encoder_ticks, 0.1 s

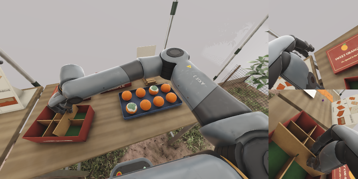R joints 94 22 -80 103 80 -46 19, 412 256 112, 2 2 -100, 8 100 2, 0, tips 17 39 123, 24 57 124, 6 55 124, -13 51 121. L joints 66 126 -47 104 -69 70 -164, 460 411 339, 1 0 -100, -98 -17 -1, 96, tips 17 13 122, 29 -106 123, 6 -107 125, -18 -107 121. Torso joints 599. Base. Head -12 47. Camera 128 -16 504, 67 -14 -73, -20 -98 0
3114,2296,1139,3218,2959,1529,2268,0,17,39,123,24,57,124,6,55,124,-13,51,121,2794,3484,1511,3233,1265,2841,177,96,17,13,122,29,-106,123,6,-107,125,-18,-107,121,599,0,0,2048,1917,2580

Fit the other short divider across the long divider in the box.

3103,2286,1139,3201,2983,1535,2208,0,18,46,122,24,53,123,6,54,124,-13,50,121,2794,3484,1510,3233,1265,2841,177,96,17,13,122,29,-106,123,6,-107,125,-18,-107,121,599,0,0,2048,1917,2580
